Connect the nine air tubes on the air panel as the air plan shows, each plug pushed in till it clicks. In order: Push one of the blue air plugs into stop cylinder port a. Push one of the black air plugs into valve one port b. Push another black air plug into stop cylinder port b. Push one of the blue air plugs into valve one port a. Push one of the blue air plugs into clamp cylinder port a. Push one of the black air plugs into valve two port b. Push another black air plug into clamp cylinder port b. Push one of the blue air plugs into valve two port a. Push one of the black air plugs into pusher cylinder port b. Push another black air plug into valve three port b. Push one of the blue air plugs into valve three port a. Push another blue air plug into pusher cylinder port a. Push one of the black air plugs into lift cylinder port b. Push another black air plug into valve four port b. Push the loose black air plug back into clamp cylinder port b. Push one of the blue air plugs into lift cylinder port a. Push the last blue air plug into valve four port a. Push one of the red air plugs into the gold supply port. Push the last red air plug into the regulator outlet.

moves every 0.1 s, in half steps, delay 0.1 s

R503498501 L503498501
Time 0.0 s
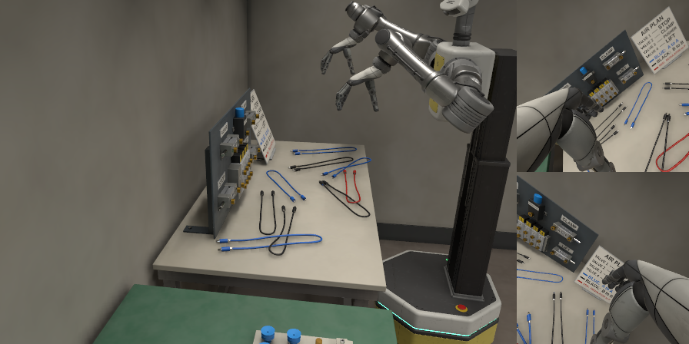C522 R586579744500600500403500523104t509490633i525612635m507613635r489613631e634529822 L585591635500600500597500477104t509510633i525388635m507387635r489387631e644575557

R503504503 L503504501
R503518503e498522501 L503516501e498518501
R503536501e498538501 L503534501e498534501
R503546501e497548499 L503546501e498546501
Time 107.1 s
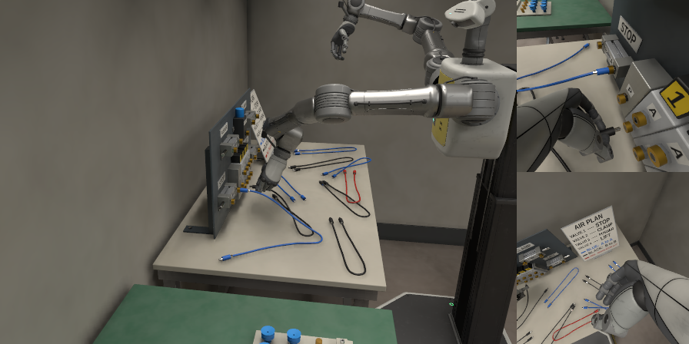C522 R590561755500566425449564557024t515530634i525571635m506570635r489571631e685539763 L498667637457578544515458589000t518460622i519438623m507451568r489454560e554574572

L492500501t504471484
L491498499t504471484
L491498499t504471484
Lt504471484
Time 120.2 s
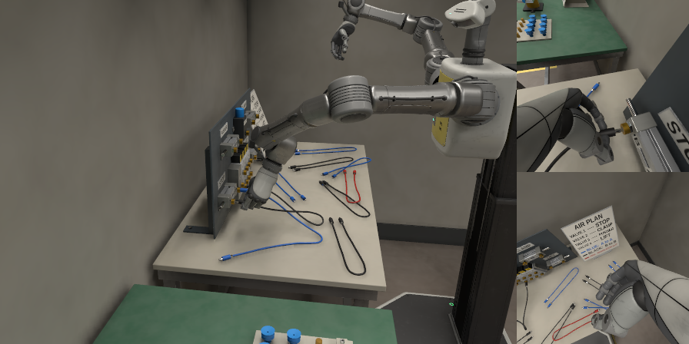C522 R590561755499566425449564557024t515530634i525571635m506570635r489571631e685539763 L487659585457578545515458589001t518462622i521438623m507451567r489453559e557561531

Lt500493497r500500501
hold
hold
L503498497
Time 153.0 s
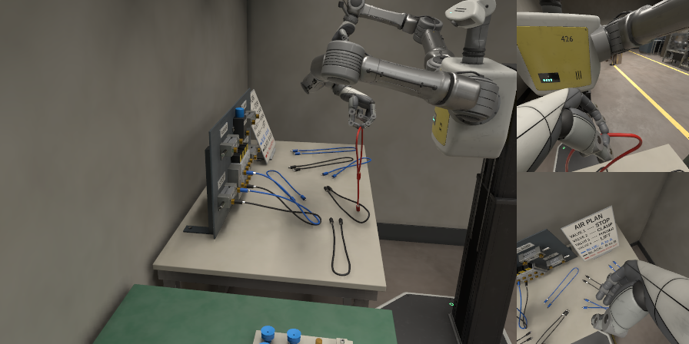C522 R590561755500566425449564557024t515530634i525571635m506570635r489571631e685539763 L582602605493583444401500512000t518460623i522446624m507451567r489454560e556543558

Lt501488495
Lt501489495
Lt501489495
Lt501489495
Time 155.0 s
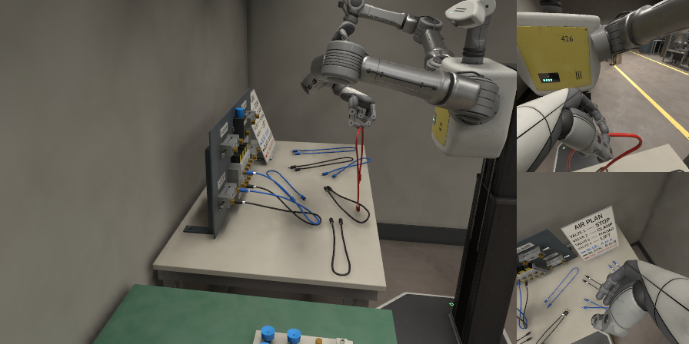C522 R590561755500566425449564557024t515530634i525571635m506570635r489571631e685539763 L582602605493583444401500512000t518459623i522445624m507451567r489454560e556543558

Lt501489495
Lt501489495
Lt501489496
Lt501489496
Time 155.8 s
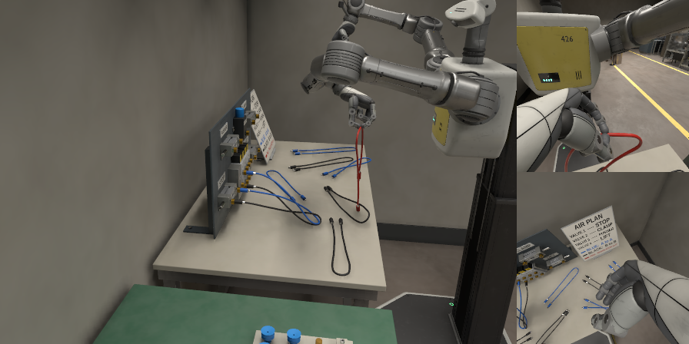C522 R590561755500566425449564557024t515530634i525571635m506570635r489571631e685539763 L583601605493583444401500512000t518460623i522445624m507451567r489454560e556542558

L503480503t501489496
L504476509t501489496
L502474516t501489496
L503472520t501489495
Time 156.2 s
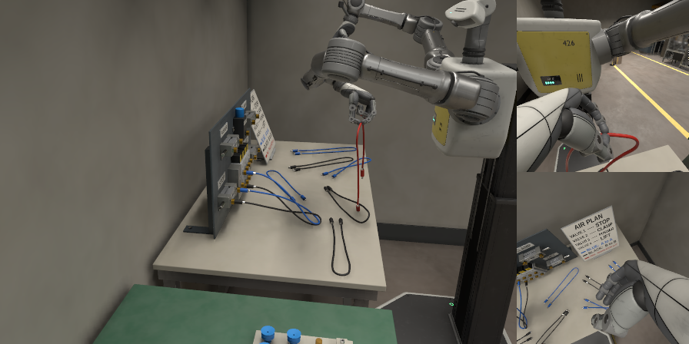C522 R590561755500566425449564557024t515530634i525571635m506570635r489571631e685539763 L583597607493583444401500512000t518460623i522445624m507451567r489454560e557540560

L504470522t501489495e508480527
L504470522t501489495e513466529
L504472522t502487494i500511493e517460532
L503472520t502485494i501513492e513470529
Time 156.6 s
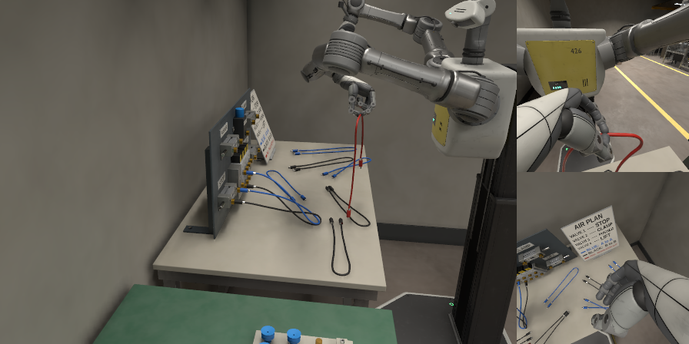C522 R590561755500566425449564557024t515530634i525571635m506570635r489571631e685539763 L583591612493583444401500512000t518460623i522445624m507451567r489454560e559533565

L503474518t502483493i501515491
L502482512t502481492i503516490
L503488507t503478490i504517488
Lt503477490i504518488
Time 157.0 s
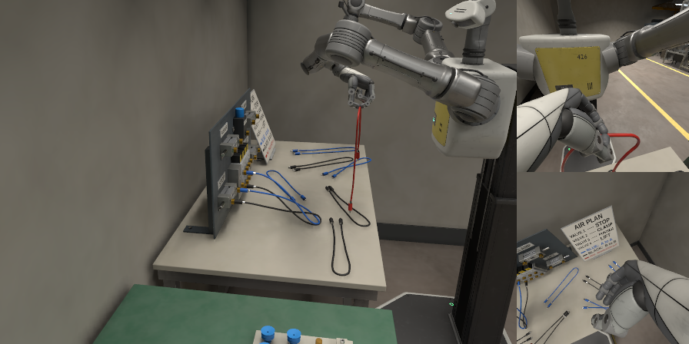C522 R590561755500566425449564557024t515530634i525571635m506570635r489571631e685539763 L583587616493583444401500512000t518460623i520446624m507451567r489454560e561531568

Lt503477490
Lt503477490
Lt503477490
Lt503477489i504518487
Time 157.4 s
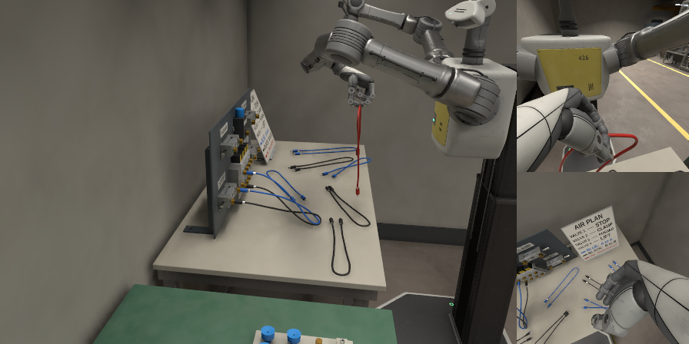C522 R590561755500566425449564557024t515530634i525571635m506570635r489571631e685539763 L583586616493583444401500512000t518460623i520446624m507451567r489454560e561531568

Lt503477489
Lt503477489
Lt503477490
Lt503477490
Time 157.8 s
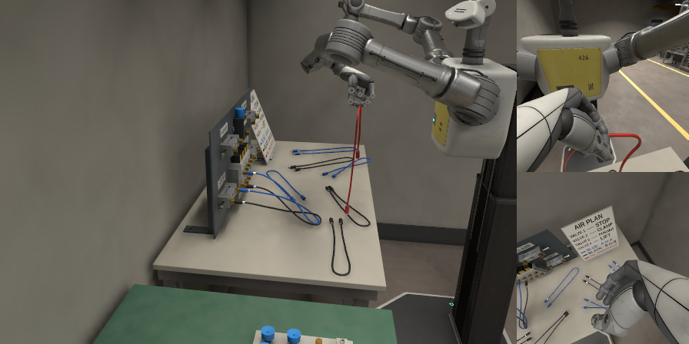C522 R590561755500566425449564557024t515530634i525571635m506570635r489571631e685539763 L583586616493583444401500512000t518460623i520446623m507451567r489454560e561531568

Lt503477490
Lt503477489
Lt503477489
Lt503477489
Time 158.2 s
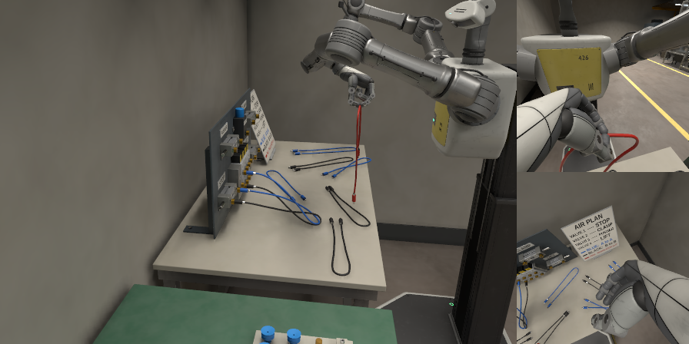C522 R590561755500566425449564557024t515530634i525571635m506570635r489571631e685539763 L583586616493583444401500512000t518460623i520446624m507451567r489454560e561531568

Lt503477490
Lt503477490
Lt503477489
Lt503477489
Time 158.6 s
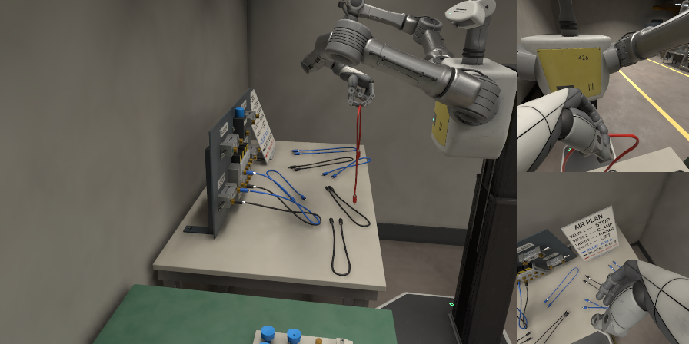C522 R590561755500566425449564557024t515530634i525571635m506570635r489571631e685539763 L583587616493583444401500512000t518460623i520446624m507451567r489454560e561531568

Lt503477489
Lt503477489
Lt503477489
Lt503477489
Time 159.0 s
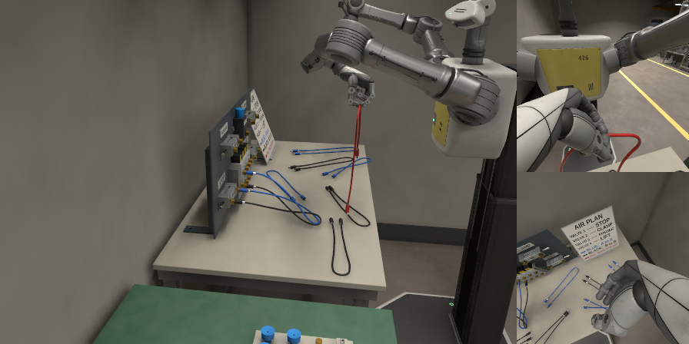C522 R590561755500566425449564557024t515530634i525571635m506570635r489571631e685539763 L583586616493583444401500512000t518460623i520446624m507451567r489454560e561531568

Lt503477489
Lt503477489
Lt503477489
Lt503477489
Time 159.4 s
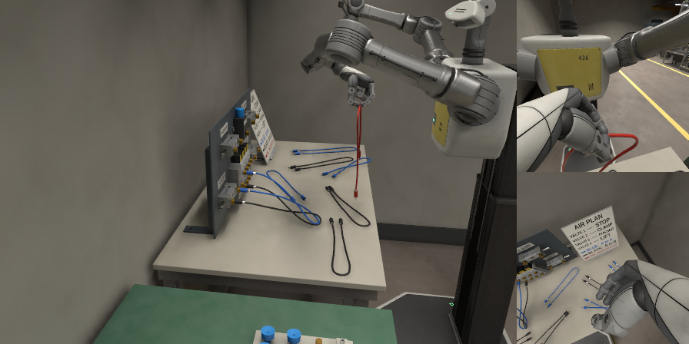C522 R590561755500566425449564557024t515530634i525571635m506570635r489571631e685539763 L583586616493583444401500512000t518460623i520446624m507451567r489454560e561531568

Lt503477489
Lt503477489
Lt503477489
Lt503477489
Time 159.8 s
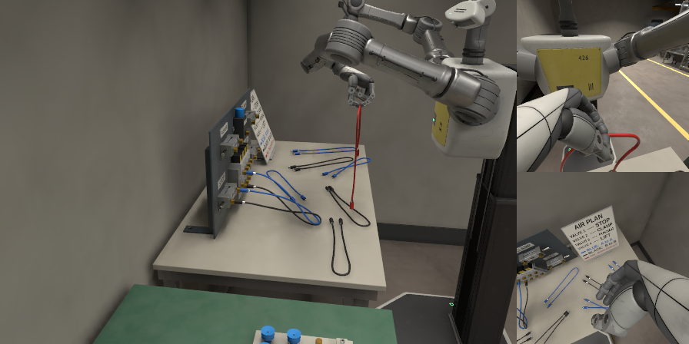C522 R590561755500566425449564557024t515530634i525571635m506570635r489571631e685539763 L583586616493583444401500512000t518460623i520446624m507451567r489454560e561531568

Lt503477489
Lt503477489
Lt503477489
Lt503477489
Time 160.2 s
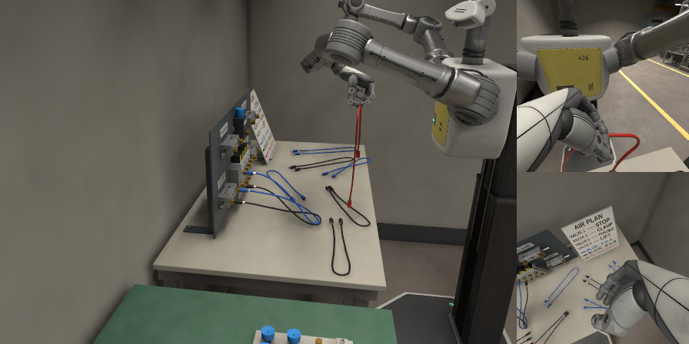C522 R590561755500566425449564557024t515530634i525571635m506570635r489571631e685539763 L583586616493583444401500512000t518460623i520446624m507451567r489454560e561531568

Lt503477489
Lt503477489
Lt503477489
Lt503477489
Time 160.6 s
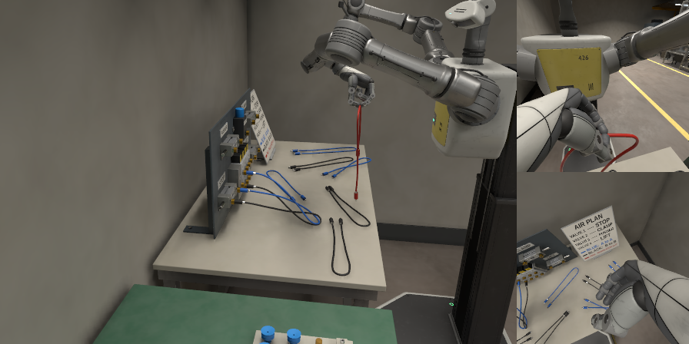C522 R590561755500566425449564557024t515530634i525571635m506570635r489571631e685539763 L583586616493583444401500512000t518460623i520446624m507451567r489454560e561531568

Lt503477489
Lt503477489
Lt503477489
Lt503477489
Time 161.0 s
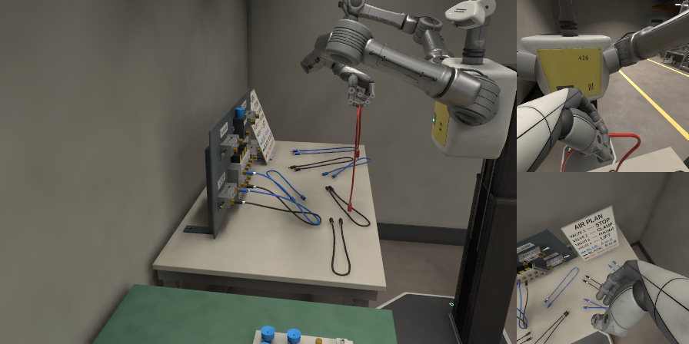C522 R590561755500566425449564557024t515530634i525571635m506570635r489571631e685539763 L583586616493583444401500512000t518460623i520446623m507451567r489454560e561531568

Lt503477489
Lt503477489
Lt503477489
Lt503477489
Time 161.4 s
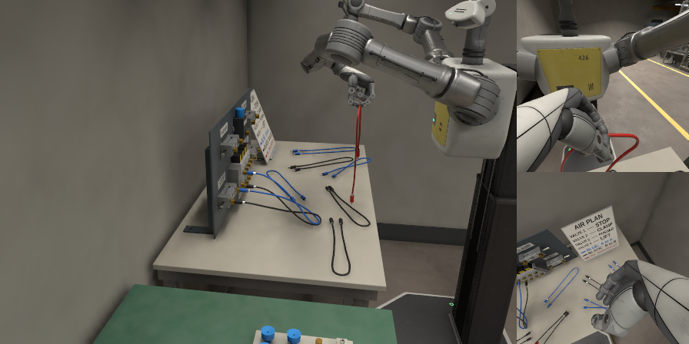C522 R590561755500566425449564557024t515530634i525571635m506570635r489571631e685539763 L583586616493583444401500512000t518460623i520446623m507451567r489454560e561531568

Lt503477489
Lt503477489
Lt503477489
Lt503477489
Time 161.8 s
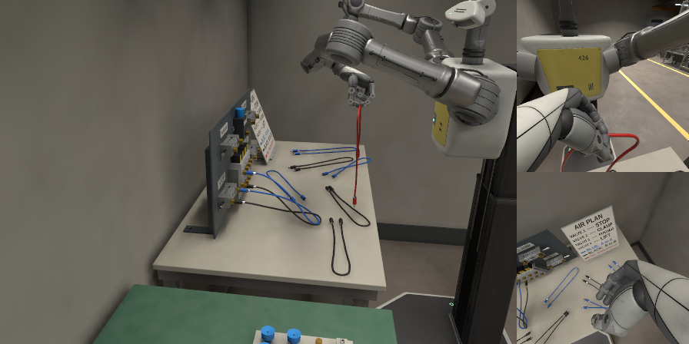C522 R590561755500566425449564557024t515530634i525571635m506570635r489571631e685539763 L583586616493583444401500512000t518460623i520446623m507451567r489454560e561531568

Lt503477489
Lt503477489
Lt503477489
Lt503477489
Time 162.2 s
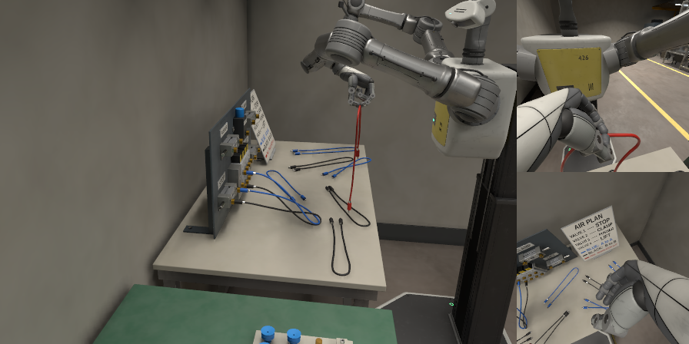C522 R590561755500566425449564557024t515530634i525571635m506570635r489571631e685539763 L583586616493583444401500512000t518460623i520446623m507451567r489454560e561531568

Lt503477489
Lt503477489
Lt503477489
Lt503477489
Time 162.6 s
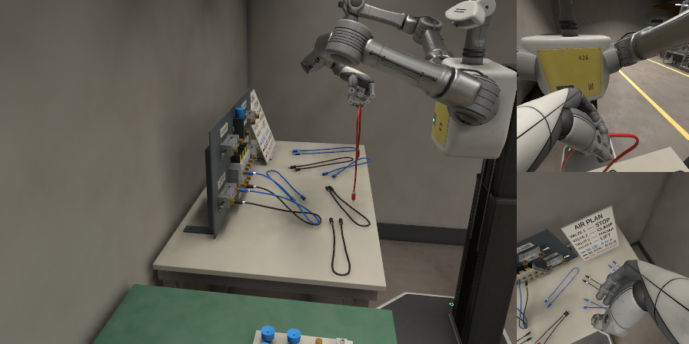C522 R590561755500566425449564557024t515530634i525571635m506570635r489571631e685539763 L583586616493583444401500512000t518460623i520446623m507451567r489454560e561531568

Lt503477489
Lt503477489
Lt503477489
Lt503477489
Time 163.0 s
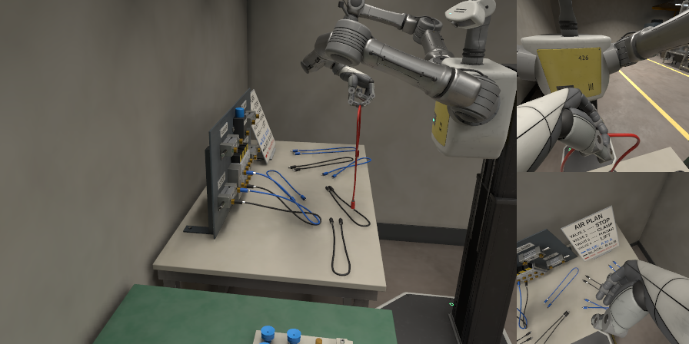C522 R590561755500566425449564557024t515530634i525571635m506570635r489571631e685539763 L583586616493583444401500512000t518460623i520446623m507451567r489454560e561531568

Lt503477489
Lt503477489
Lt503477489
Lt503477489
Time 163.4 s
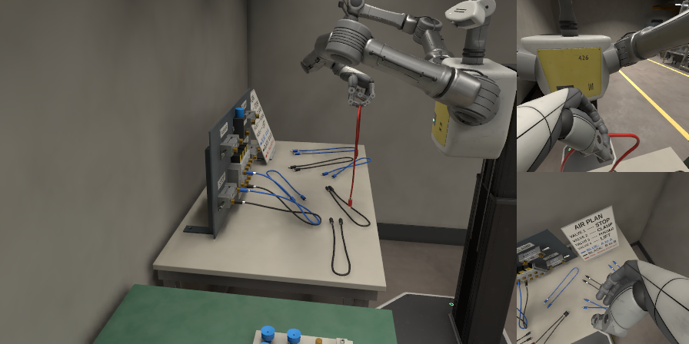C522 R590561755500566425449564557024t515530634i525571635m506570635r489571631e685539763 L583586616493583444401500512000t518460623i520446623m507451567r489454560e561531568

Lt503477489
Lt503477489
Lt503477489
Lt503477489
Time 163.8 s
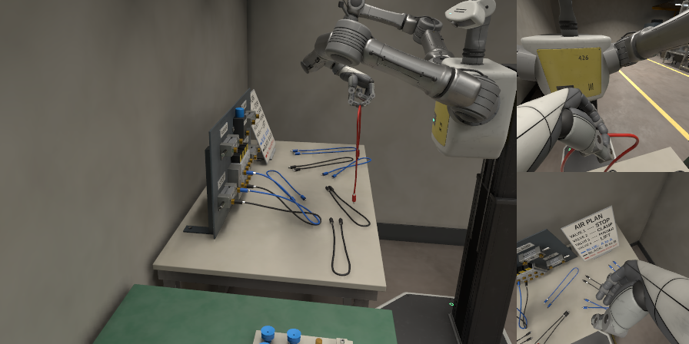C522 R590561755500566425449564557024t515530634i525571635m506570635r489571631e685539763 L583586616493583444401500512000t518460623i520446623m507451567r489454560e561531568

Lt503477489
Lt503477489
Lt503477489
Lt503477489
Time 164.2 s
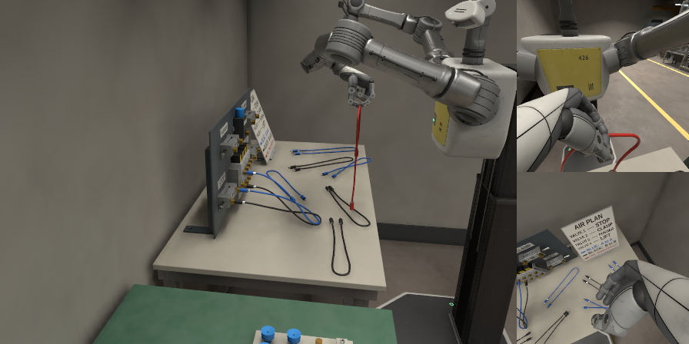C522 R590561755500566425449564557024t515530634i525571635m506570635r489571631e685539763 L583586616493583444401500512000t518460623i520446623m507451567r489454560e561531568

Lt503477489
Lt503477489
Lt503477489
Lt503477489
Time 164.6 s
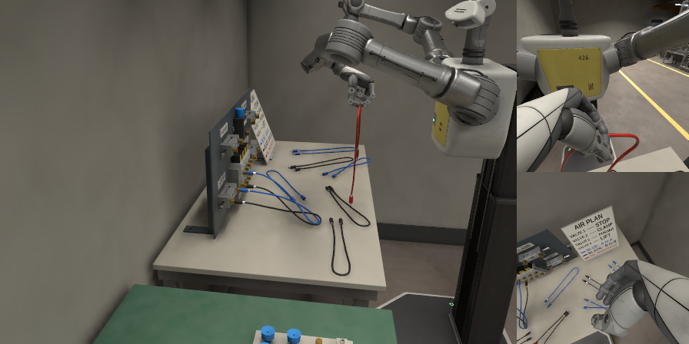C522 R590561755500566425449564557024t515530634i525571635m506570635r489571631e685539763 L583586616493583444401500512000t518460623i520446623m507451567r489454560e561531568

Lt503477489
Lt503477489
Lt503477489
Lt503477489
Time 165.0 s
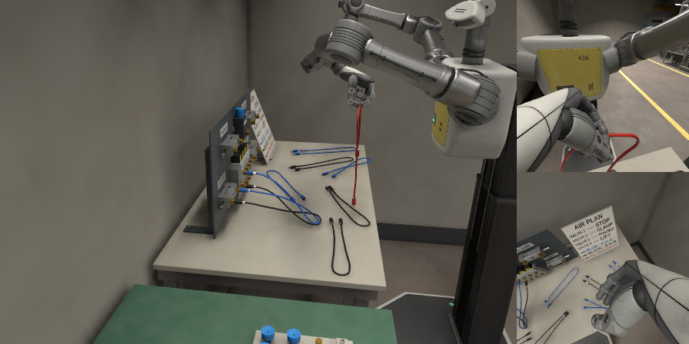C522 R590561755500566425449564557024t515530634i525571635m506570635r489571631e685539763 L583586616493583444401500512000t518460623i520446623m507451567r489454560e561531568

L503500503t503477489
L507500512t503477489
L512502525t503477489
L515506539t503477489
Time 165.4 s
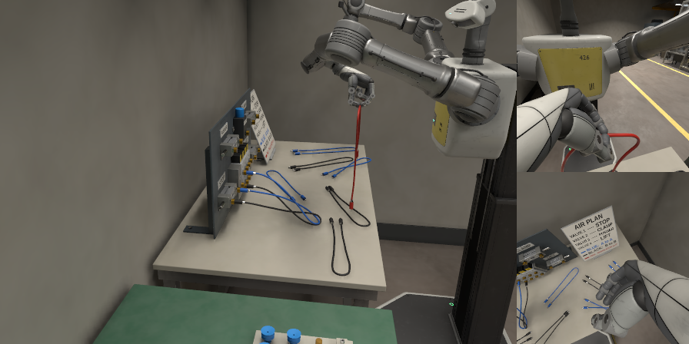C522 R590561755500566425449564557024t515530634i525571635m506570635r489571631e685539763 L584587619493583444401500512000t518460623i520446623m507451567r489454560e561531571

L516508547t503477489
L518508551t502479491i503517489
L520508552t503477490i504518488
L520508552t503477489i504518487
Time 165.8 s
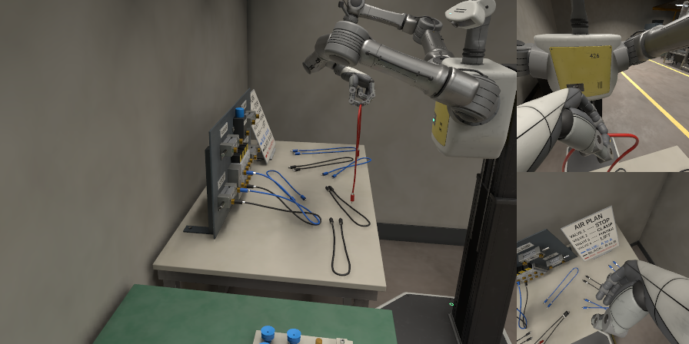C522 R590561755500566425449564557024t515530634i525571635m506570635r489571631e685539763 L587589629493583444401500512000t518460623i520446624m507451567r489454560e562533582

L520508552t503477489
L520508552t503477489
L518512547t503477489
L515516539t503477489
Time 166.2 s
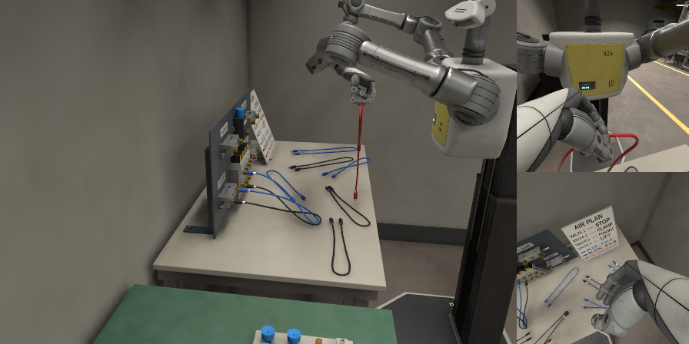C522 R590561755500566425449564557024t515530634i525571635m506570635r489571631e685539763 L591591642493583444401500512000t518460623i520446624m507451567r489454560e565536594

L512524525t503477489
L509532513t503479491i504517489
L505538502t503479491
L505542496t502485494i502511493
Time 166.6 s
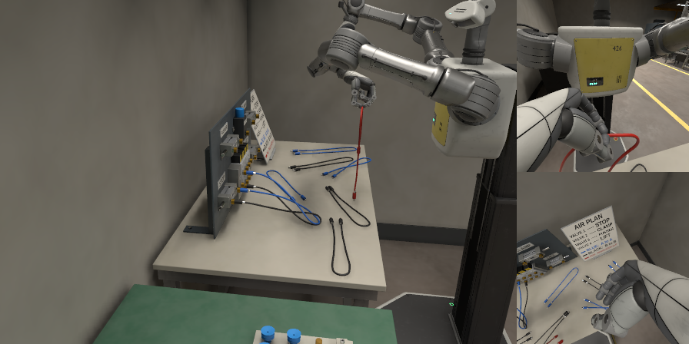C522 R590561755500566425449564557024t515530634i525571635m506570635r489571631e685539763 L593597646493583444401500512000t518460623i520446624m507451567r489454560e566541598

L502542484t502487495i502509494
L501540474t502487495
L497534458t502486494i502511493
L494532446t501488495i501510494
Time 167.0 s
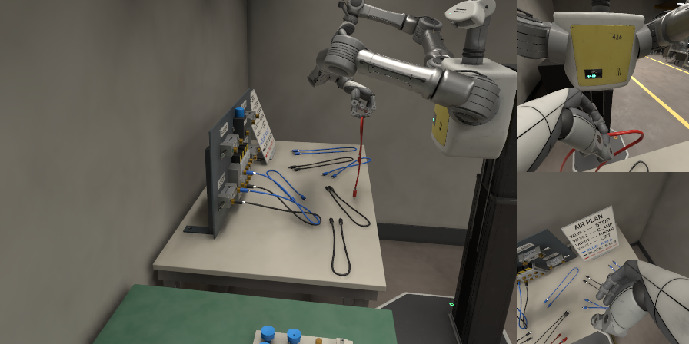C522 R590561755500566425449564557024t515530634i525571635m506570635r489571631e685539763 L593606643493583444401500512000t518460624i521445624m507451567r489454560e563545595

L494530440t501486494i502511493
L493532438t502484493i503513492
L493534438t502482492i503515491e483512457
L492538441t502480491i502517490e485510456
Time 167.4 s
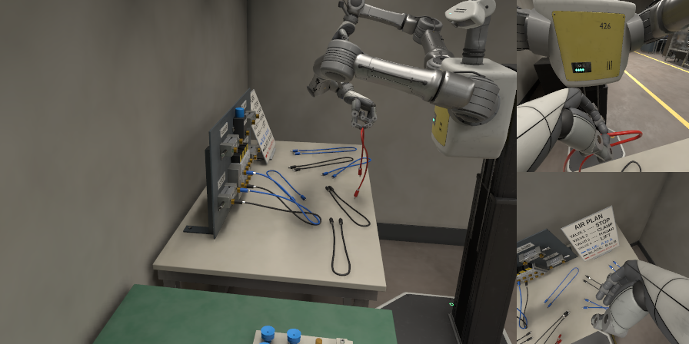C522 R590561755499566425449564557024t515530634i525571635m506570635r489571631e685539763 L591613631493583444401500512000t518460623i521446623m507451567r489454560e559547585

L494544440t503478490i504518488
L493546443t503476490
L496532461t503476489
L500512483t503476489
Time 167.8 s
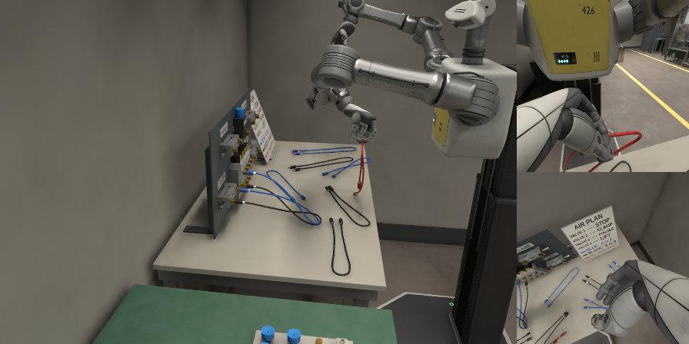C522 R590561755499566425449564557024t515530634i525571635m506570635r489571631e685539763 L589622619493583444401500512000t518461623i520447623m507451567r489454560e556550577

Lt503478490i504517488
Lt502483493i503512492
Lt502487495i502508495
Lt502487495
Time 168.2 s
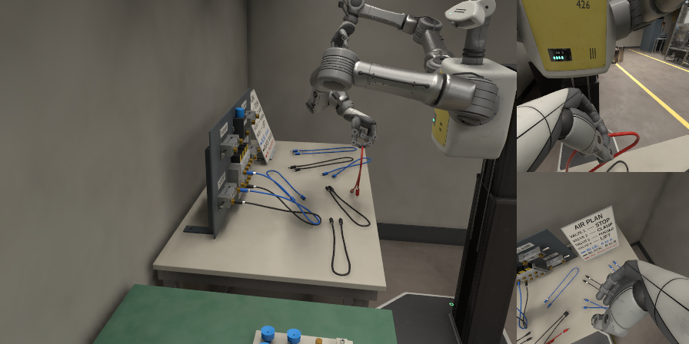C522 R590561755499566425449564557024t515530634i525571635m506570635r489571631e685539763 L589623619493583444401500512000t518461623i520446623m507451567r489454560e556550576

Lt502487496
L500504489t502488495i500509495
L497524471t501488495
L496544450t501488495
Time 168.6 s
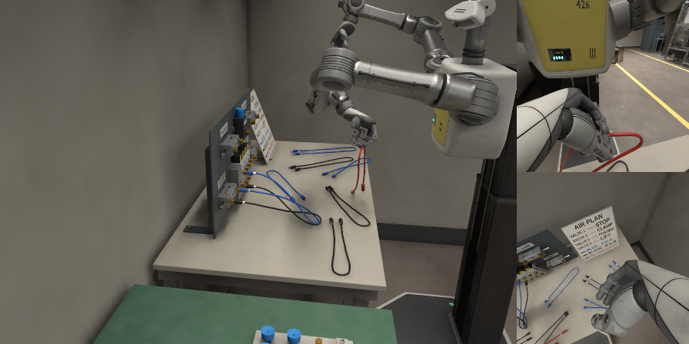C522 R590561755500566425449564557024t515530634i525571635m506570635r489571631e685539763 L589624617493583444401500512000t518460624i522446623m507451567r489454560e556551575

L495552442t501488495
L494554445t502485494i500511493
L495558448t502483493i500513492
L497558452t502481491i501515490
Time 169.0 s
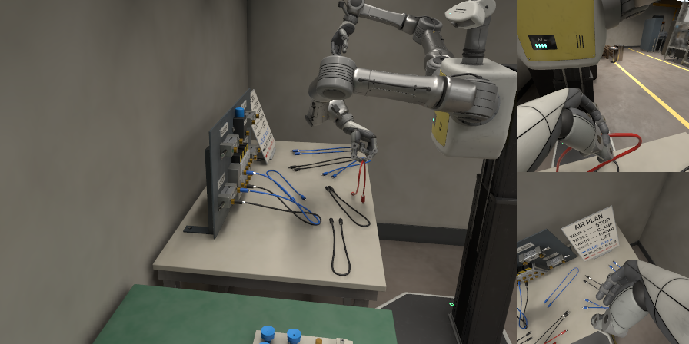C522 R590561754500566425449564557024t515530634i525571635m506570635r489571631e685539763 L587635606493583444401500512000t518460624i521446623m507451567r489454560e554557567

L497558452t503479490i503517489
L497558452t503477489i503518487
L497558452t503477489
L497558454t503477489
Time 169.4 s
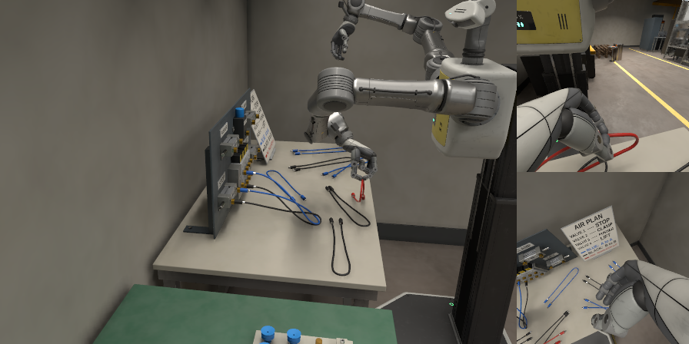C522 R590561755499566425449564557024t515530634i525571635m506570635r489571631e685539763 L586648596493583444401500512000t518460623i520447623m507451567r489454560e553565560

L498560456t503477489
L498558460t503477490
L499558464t503477490
L500556466t503477490
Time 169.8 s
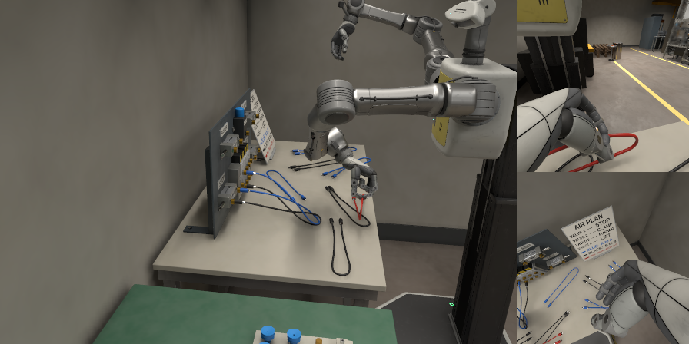C522 R590561755499566425449564557024t515530634i525571635m506570635r489571631e685539763 L585661588493583444401500512000t518460623i520447623m507451567r489454560e553572556

L500556466t503477490
L499554468t503477490
L500548472t503477490
L500542478t503477490
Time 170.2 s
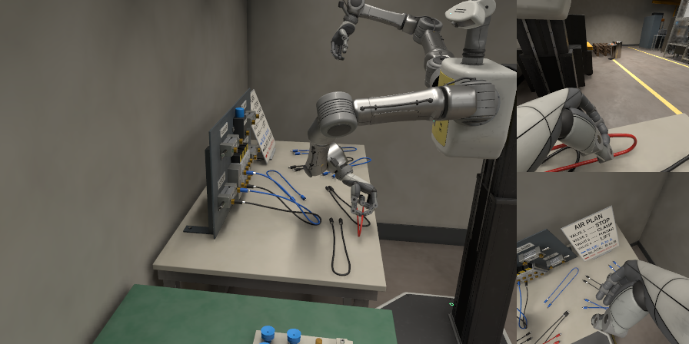C522 R590561755499566425449564557024t515530634i525571635m506570635r489571631e685539763 L585673581493583444401500512000t518460623i520447623m507451567r489454560e553580553

L502538482t503480491i503515490
L501534485t502486495i502510494
L501530487t501487495i501509495
L500526489t502487495
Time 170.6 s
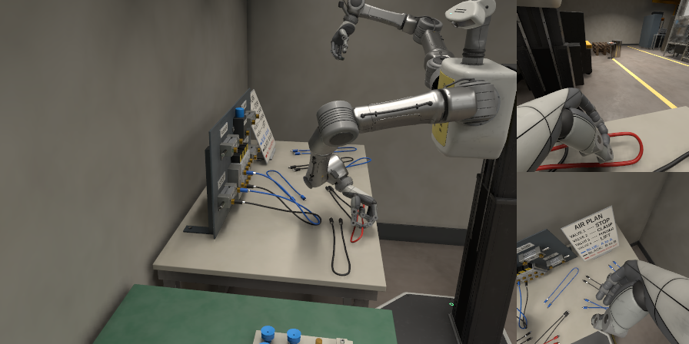C522 R590561755499566425449564557024t515530634i525571635m506570635r489571631e685539763 L584681578493583444401500512000t518461623i520447623m507451567r489454560e554585552

L503520490t502487495
L502512493t502487495
L500506496t502487495
Lt502487495
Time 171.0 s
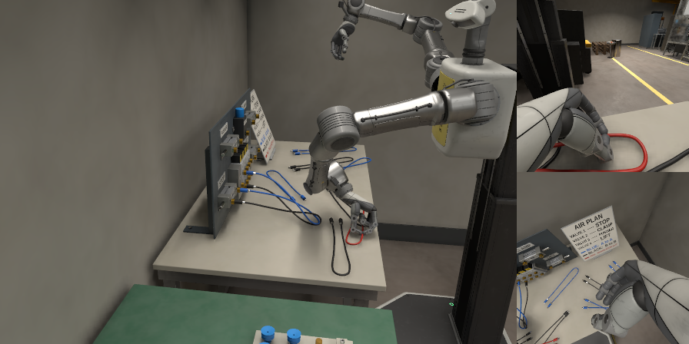C522 R590561755500566425449564557024t515530634i525571635m506570635r489571631e685539763 L584685577493583444401500512000t518461623i520446623m507451567r489454560e554587552

Lt502487495
Lt502487495
Lt502487495
Lt502487495
L502496499t502487495
Lt502487495
Lt502487495
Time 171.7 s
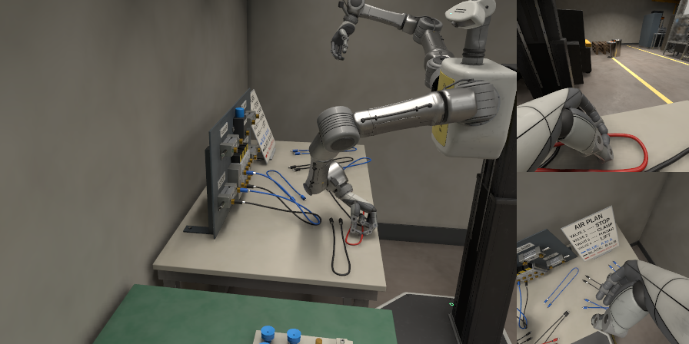C522 R590561755500566425449564557024t515530634i525571635m506570635r489571631e685539763 L584684577493583444401500512000t518461623i520446623m507451567r489454560e554587552

Lt502487495
Lt502487495
Lt502487495
Lt501491496i501504496m500501502r500500501
Lt499503499i499490500m500502504r500502505
Lt498515499i497478500m500503508r500502508
Lt497518500i496476501m500501507r500500507
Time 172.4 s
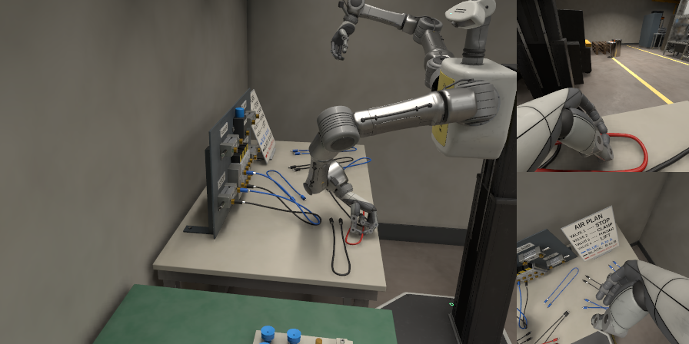C522 R590561755500566425449564557024t515530634i525571635m506570635r489571631e685539763 L584684577493583444401500512002t517464622i519437623m507453572r489455565e554587552

Li497482500m499500507r500501506
Li499493500m499499506r500501504
hold
L501498497
